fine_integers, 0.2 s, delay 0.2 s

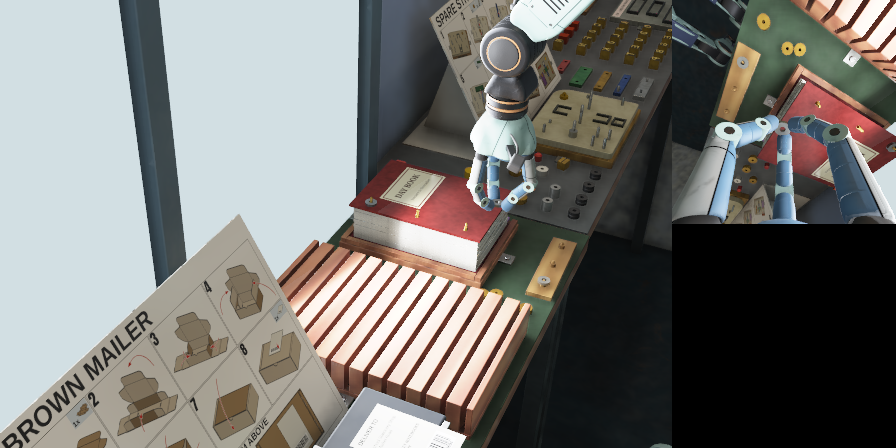R 371 68 123, 0 0 -100, 97 25 0, 13, tips 0 -16 147, 11 7 146, -12 7 146. Base. Camera -257 1131 894, 55 -62 -56, -74 -67 0
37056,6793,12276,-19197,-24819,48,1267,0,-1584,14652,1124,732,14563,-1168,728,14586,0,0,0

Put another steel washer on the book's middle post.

44527,11916,12114,-19203,-24835,-55,54,0,-661,14274,265,106,14106,-322,5,14083,-6,-2,0
